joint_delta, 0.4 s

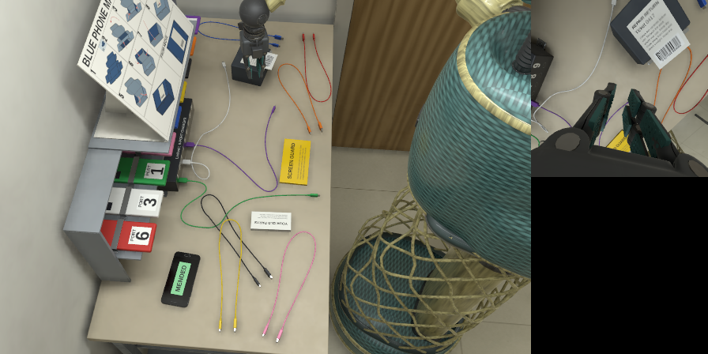R joints 105 36 56 103 97 63 -68, 741 -144 167, 2 1 -100, -77 -64 -2, 23. Torso joints 813. Base. Camera 181 882 1396, 24 -47 -85, -89 -45 0

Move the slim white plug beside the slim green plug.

R501559516519491534592500 B500500500
